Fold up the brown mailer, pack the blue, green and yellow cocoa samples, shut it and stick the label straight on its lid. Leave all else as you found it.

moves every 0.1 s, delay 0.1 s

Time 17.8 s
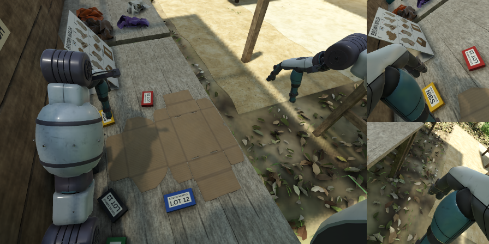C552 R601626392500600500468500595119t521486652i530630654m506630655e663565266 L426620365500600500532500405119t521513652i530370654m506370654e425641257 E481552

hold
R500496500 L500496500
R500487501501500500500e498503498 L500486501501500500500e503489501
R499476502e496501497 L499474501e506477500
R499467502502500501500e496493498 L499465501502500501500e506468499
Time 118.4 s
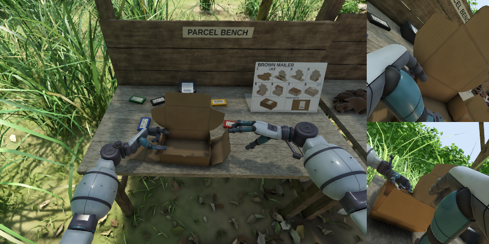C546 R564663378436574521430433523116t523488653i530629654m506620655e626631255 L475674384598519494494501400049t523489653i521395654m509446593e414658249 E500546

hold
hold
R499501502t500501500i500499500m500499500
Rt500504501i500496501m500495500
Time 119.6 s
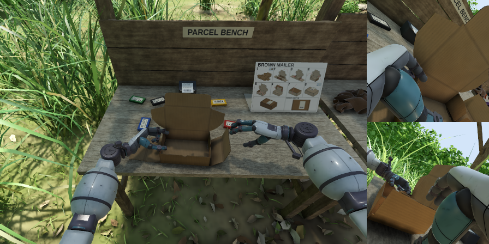C546 R563662378435573521431431522078t521508653i530607655m506607654e625632255 L475674384598519494494501400050t523490654i521395655m509446593e414658248 E500546

R499501501500500501500t500511500i500489500m500489500 Lt487503498
R499500501t500509500i500495500m500495500
Rt500502500i500495500m500495500
R499501502t500502500
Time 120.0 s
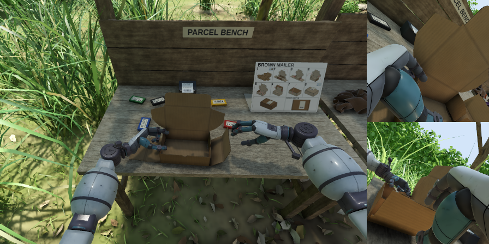C546 R563661378434572522432431522055t521521653i530596655m506596654e625632255 L475674384598519494494501400049t523490654i521395655m509446593e414658249 E500546

R499506502500500501500t501500500m500499500 Lt487503498
R500511502t501509499i500493499m500497499
R501514501t500501500i500499500m500499500 L501515497
R500512502t500505500i500496500m500498500
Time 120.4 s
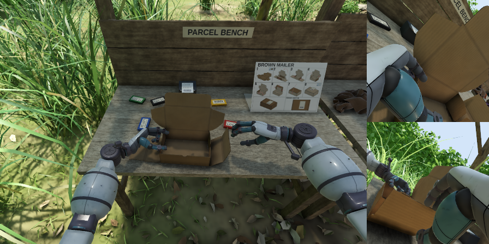C546 R563664378433571522432430522047t522524653i530591654m506593654e623633255 L475674384598519494494501400049t523489653i521395655m509446593e414658249 E500546

R500513502500500501500t499497500i500503500m500501500 Lt487504498
R500513502m500501500
R501513501t500498500
R499511502
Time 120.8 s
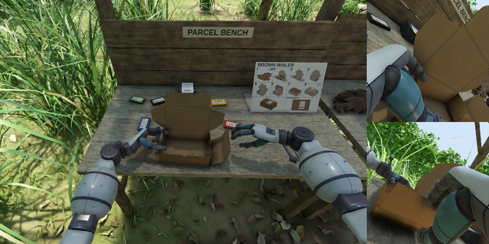C546 R563668378433570522433429522049t521523653i530592654m506593654e621635255 L475674384598519494494501400049t523489653i521395655m509446593e414658249 E500546

R490507502 Lt487504498
R480502504
R474499504e495503502
R473498504e495503503 Lt487505498
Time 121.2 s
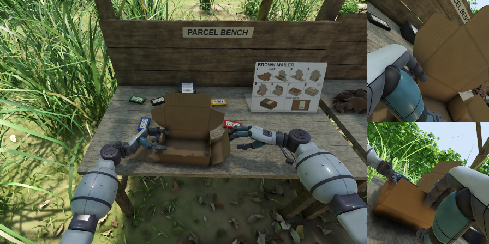C546 R558670378433570522433429522050t521523653i530593654m506593654e619636256 L475674384598519494494501400048t523489653i521395655m509446593e414658249 E500546

R474498504e495504503
R474498504e493505503
R473499504e492505504
R472499505e491505504
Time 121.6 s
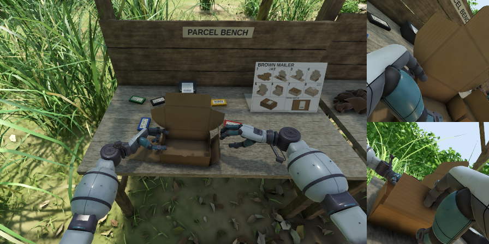C546 R547668379433571522433429522049t521523653i530593654m506593654e616638257 L475674384598519494494501400048t523489653i521395655m509446593e414658248 E500546

R473502505e490505505 Lt486505498
R474505505
R474509504500500498500 Lt486506498
R475512504499500497500 Li496499499
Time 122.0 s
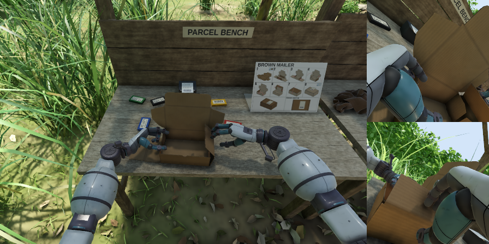C546 R537669381433571522433429522050t521523653i530593654m506593654e612640259 L475674384598519494494501400049t523489653i521395655m509446593e414658249 E500546

R479513504498499493500
R483512504497497490500i500500501 Lt486505499
R487508504496496488500 Li496498499
R490505504496495487500
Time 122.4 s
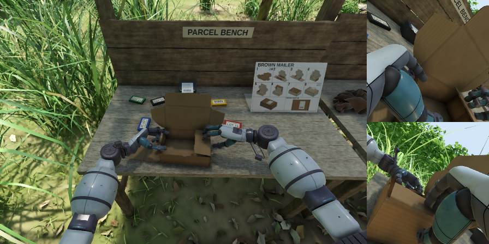C546 R529673382440578518425437522050t521523653i530593655m506593654e612638264 L475674384598519494494501400050t523491653i521395654m509446593e414658249 E500546

R493504503496494486500i500499500m500499501
R495504503496494486500
R495504503496494486500e507482524 Lt487503498
R495504503497493486500
